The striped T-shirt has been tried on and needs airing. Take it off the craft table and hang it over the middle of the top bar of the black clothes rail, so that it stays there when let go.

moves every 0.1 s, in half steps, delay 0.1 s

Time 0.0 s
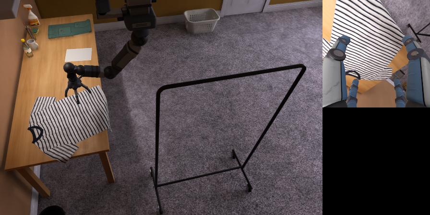C551 R355840554500600500525500403150t500414647i586500647m500586647r414500647e418796566

hold
R503510503500496500500t500504500i496500500m500496500r504500500
R509524510500488500500t500507500i493500500m500493500r507500500
R517542517500478500500t500510500i490500500m500490500r510500500
R524558522500468500500t500510500i490500500m500490500r510500500
R527568525500462500500t500509500i490500500m500490500r510500500
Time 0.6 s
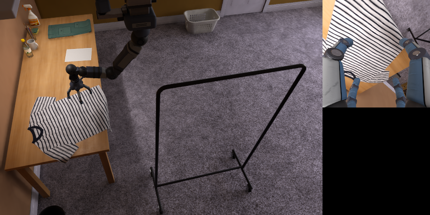C551 R358846556500600500537500407138t500423647i577500647m500577647r423500647e421798568

R526570527500462500500t500507500i489500500m500489500r511500500
R526570527500464500500t500505500i489500500m500489500r511500500
R526570527499462502500t500505500i489500500m500489500r511500500
R526570527499462502500t500506500i489500500m500489500r511500500
R526570527502462501500t500507500i489500500m500489500r511500500
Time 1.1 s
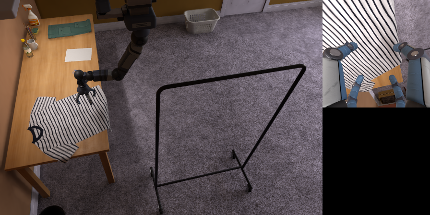C551 R364864563500600500565499424114t500433647i562500647m500562647r438500647e430805571

R526570527502464501500t500508500i489500500m500489500r511500500
R526568527499464502500t500509500i489500500m500489500r511500500
R527568525499462502500t500509500i490500500m500490500r510500500
R526568527500462500500t500509500i495500500m500495500r505500500
R525564525500466500500t500509500i496500500m500496500r504500500
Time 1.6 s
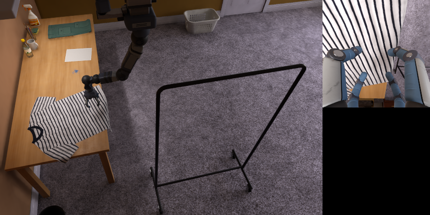C551 R372885571500600500589500455083t500446647i546500647m500546647r454500647e437808575

R519554523502472501500t500505500
R516540515502478501500t500505500
R511528511499484502500t500502499i497500499m500497499r503500499
R508518507499490502500t500506499i491500498m500491498r509500498
R503508503t500501500i500500499m500500499r500500499
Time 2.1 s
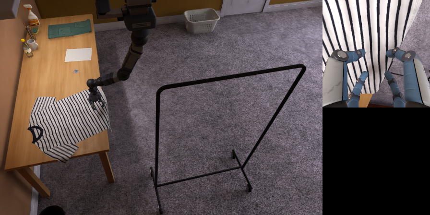C551 R377897576500600500597500476071t500455647i542500647m500542647r458500647e439809576

Rt500501500i502500500m500502500r498500500
hold
hold
R499512497
R497534497
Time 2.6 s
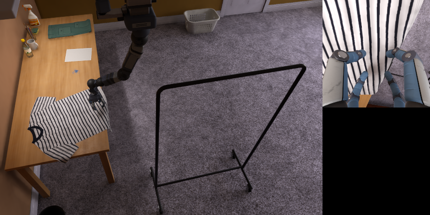C551 R377898576500600500597500476070t500457646i542500646m500542646r458500646e439809577

R496544494
R496542494
R496534494
R497526497500500500500
R498516499
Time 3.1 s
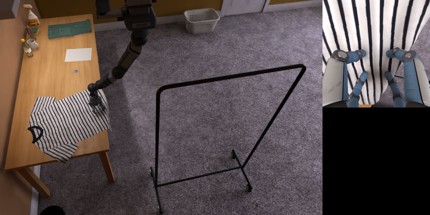C551 R376908575500600500597500476070t500457646i542500646m500542646r458500646e430805576

Ri501499501m500501501r499499501
Rt500502501i497499501m499496501r502498501
Rt500504501i496498501r504498501
hold
Rt500505500i495498500m500495500r504498500
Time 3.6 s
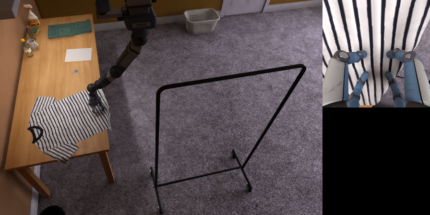C551 R375908575500600500597500476067t500460647i541502646m500543646r460502646e426803576

Rt500505500i495498500r504499500
Rt500505500m500495500r504499500
Rt500505500i496499501r504499501
Rt500505500i496499501r504499501
Rt500505500i496499501m500496501r504499501
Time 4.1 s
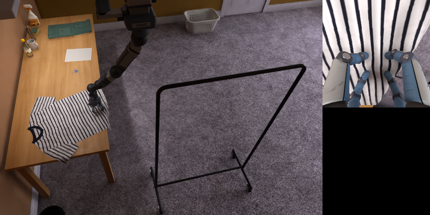C551 R374908575500600500597500476059t500465647i537501646m500540646r463501646e426803576

Rt500506500i495499500m500496501r505499500
Rt500506500i495499500r505499500
Rt500506500i495499500m500495500r505499500
Rt500506500i495499500r505499500
Rt500501499i495499500m500495500r505499500
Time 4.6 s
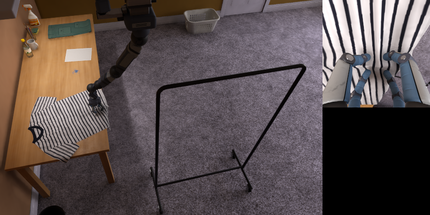C551 R374908575499600500597500477051t500471647i532501646m500537646r467501647e426803576

Ri495499500r505499500
Ri495500500m500495500r505499500
Ri496500500r505500500
Rt500499500i496500500r505501500
Ri496500500m499496500r500501500
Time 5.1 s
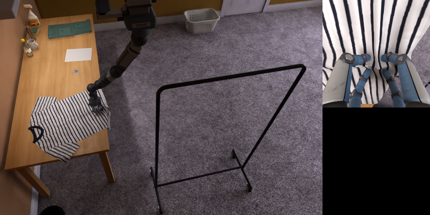C551 R374908574500600500597500477046t500471646i526500646m501533646r473499646e426803576

hold
Ri496500500
Rm500496501
Ri497500501
Ri497501501
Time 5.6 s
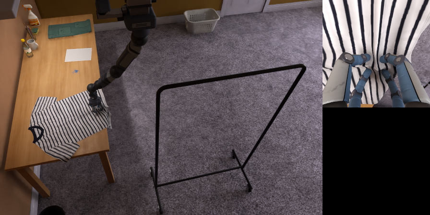C551 R375908575500600500597500477044t500470646i522499646m500531646r473499646e426803576

Ri496501501m500502501r499501501
Ri496501501
Ri496500500
Ri496500500
Ri496500500
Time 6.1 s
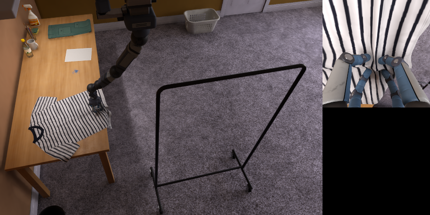C551 R374908575500600500597500476044t500471646i516500646m500530646r473500646e426803576

Rt500499501i496500501
Ri496500501
Ri496500501
Rt500506498i492500496m500492498r508500497
Rt500516493i479500486m501477490r523500489
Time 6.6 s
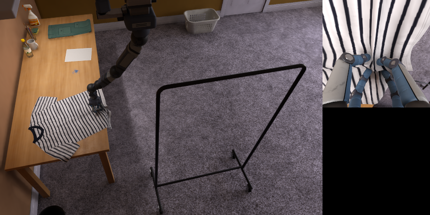C551 R374908575499600500597500476044t500471646i511500646m499531646r472500646e426803576

Rt500526487i469500475m501464481r536500480
Rt500523487i470500475m501468481r532500480
Rt500519490i472499478m501474484r527500483
hold
Rm501475485
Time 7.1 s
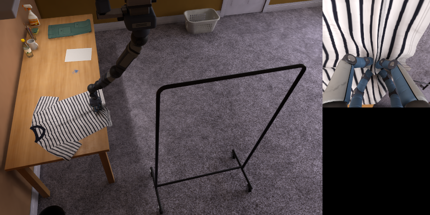C551 R375909575499600500597501476021t500481642i504501642m499518642r484500641e426803576

hold
Rt500518490
Rm501474484r527500483
hold
hold
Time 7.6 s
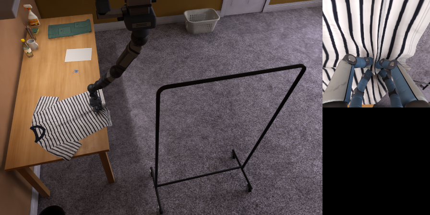C551 R375909575499600500597501476020t500481643i504501642m499517642r484500642e426803576

Ri471499477
R504500500
R496482499500500500500
R488460497499500502500t500519490
R480432496500498506500r527500483
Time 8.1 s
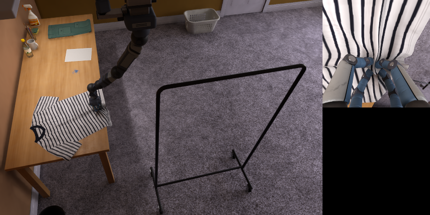C551 R374906575499600500597501476019t500481643i504501642m498517642r484500642e428804576

R474412494501498509500m502474483
R466398487500498511500t500519489i470499476r528500482
R457390483499496514500
R450392478498496516500
R446400474499496519500m502473482
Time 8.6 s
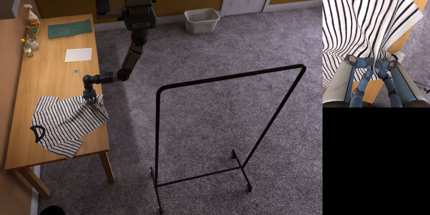C551 R366884572490599500597510478019t500482643i504501643m498517643r484500642e439809575

R448416473499496519500
R456434474498496516500e481492503
R458442475499496514500e471488514
R461446474499496514500e462482515
R460450469497498514500e460480508
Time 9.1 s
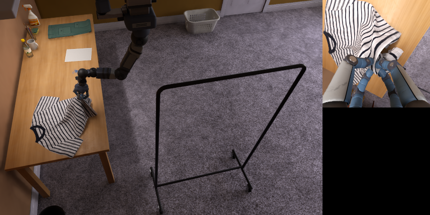C551 R352860565473596498595527482018t500482643i504501643m498517643r484500642e434807576

R460452469495498513500e463482501
R457444462495496517500e469480496
R450430452494494521500e469482490
R445416442493492523500
R450410435493492523500i470499476r529500482
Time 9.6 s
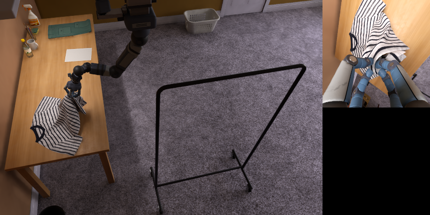C551 R339843554457590493589542484018t500482643i504501643m498517642r484500642e425802575

R457410434491492522500
R464410432490492520500t500519489
R469410430490492520500r529500481
R474412425490492520500i469499475m502473482r529500480
R479414421489492517500t500520488
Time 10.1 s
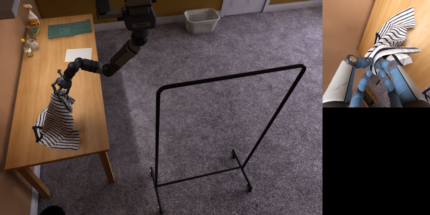C551 R328817535441579483581558486018t500482643i504501643m498517642r484500643e415794570

R483412418489490517500r530500480
R488414416489490517500
R493418414487490516500m502472482
R498418413487490516500e507492455
R502418413488490515500e511494451
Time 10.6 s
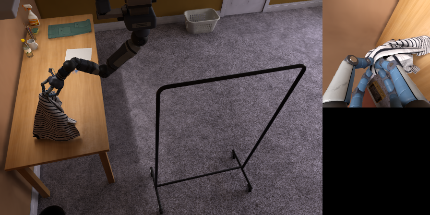C551 R324794511432566469572568486018t500483644i503501643m498516643r484500643e410787560

R508422415488490515500e514492448
R511428423487490512500e516492448
R514434426487490512500e519490445
R517428423487490512500e516482444
R521428418487490512500e510476448
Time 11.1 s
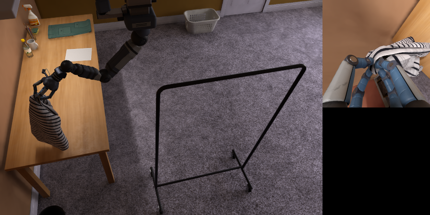C551 R326775490429556457566573485018t500482644i503500643m497516643r484499643e413784545

R525426415487490512500
R530428413486488509500
R536428413486488509500
R540428415486488508500
R547430413486486508500
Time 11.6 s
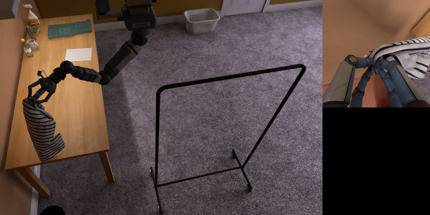C551 R334755466430543443561577482017t500483644i503500643m497516643r484499643e415776531

R551430415486486508500
R554432416486486508500
R556432417484486507500i469500475r531501479
R559434422485486505500
R563434422487486506500
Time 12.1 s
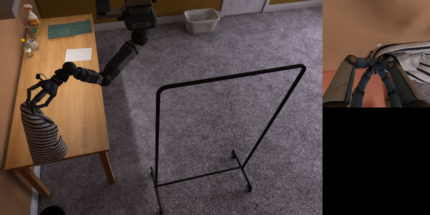C551 R349734440436529429559578479017t500483644i503500643m497516643r484499644e419766519

R567434423487484506500t500520488
R570436425485484505500
R573438428486486503500
R577440429486486503500m503472481
R578438434486484503500
